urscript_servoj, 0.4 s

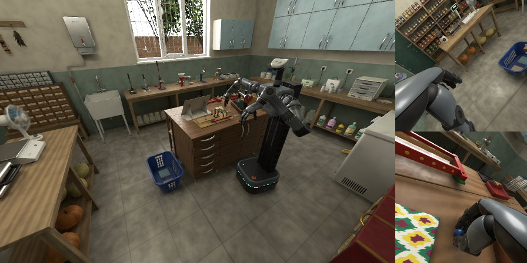R joints 17 99 -103 53 -58 22 -103, 123 -843 21, 1 0 -100, -43 -91 0, 12, tips 17 33 123, 25 62 125, 6 61 124, -13 42 57. L joints 29 64 5 127 64 -103 39, 519 314 409, 0 0 -100, -100 0 0, 96, tips 17 13 122, 29 -106 123, 6 -107 125, -18 -107 121. Torso joints 702. Base. Camera 1110 1101 895, -22 -82 -53, -96 28 -2
servoj([0.2953, 1.7281, -1.7938, 0.9234, -1.0140, 0.3924, -1.7897]) # right
rq_move(223) # right
set_thumb([0.017, 0.033, 0.123]) # right
set_index([0.025, 0.062, 0.125]) # right
set_middle([0.006, 0.061, 0.124]) # right
set_ring([-0.013, 0.042, 0.057]) # right
servoj([0.5068, 1.1230, 0.0866, 2.2191, 1.1137, -1.7982, 0.6782]) # left
rq_move(0) # left
set_thumb([0.017, 0.013, 0.122]) # left
set_index([0.029, -0.106, 0.123]) # left
set_middle([0.006, -0.107, 0.125]) # left
set_ring([-0.018, -0.107, 0.121]) # left
set_torso([0.702])
set_base([0.000, 0.000, 0.0000])

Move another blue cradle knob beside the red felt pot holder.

servoj([0.2946, 1.7273, -1.7936, 0.9226, -1.0125, 0.3923, -1.7909]) # right
rq_move(210) # right
set_thumb([0.017, 0.030, 0.123]) # right
set_index([0.025, 0.064, 0.125]) # right
set_middle([0.006, 0.063, 0.124]) # right
set_ring([-0.013, 0.041, 0.058]) # right
set_base([0.000, 0.000, 0.0002])
